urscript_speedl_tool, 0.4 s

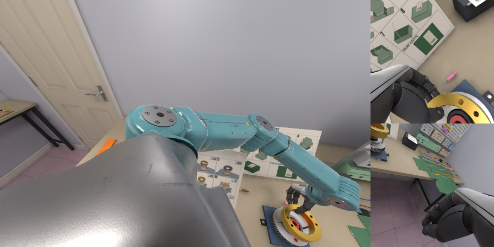R 380 551 -347, 2 100 7, 91 -5 42, 0, tips 16 43 124, 23 53 125, 6 50 125. L 451 591 155, -8 93 -36, -21 -37 -91, 15, tips 15 -33 124, 24 -63 125, 6 -63 125. Base. Head 75 41. Camera 714, 0 66 75, 100 0 0

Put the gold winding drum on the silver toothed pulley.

speedl(in_tool([0.000, 0.000, 0.000, 0.00, 0.00, 0.00]), a=5) # right
rq_move(255) # right
set_thumb([0.000, 0.000, 0.000]) # right
set_index([0.000, 0.000, 0.000]) # right
set_middle([0.000, 0.000, 0.000]) # right
speedl(in_tool([0.001, -0.004, 0.011, 0.00, 0.00, 0.00]), a=5) # left
rq_move(254) # left
set_thumb([0.000, 0.000, 0.000]) # left
set_index([0.000, 0.000, 0.000]) # left
set_middle([0.000, 0.000, 0.000]) # left
set_base([0.000, 0.000, 0.000])
set_head([0.00, 0.00])
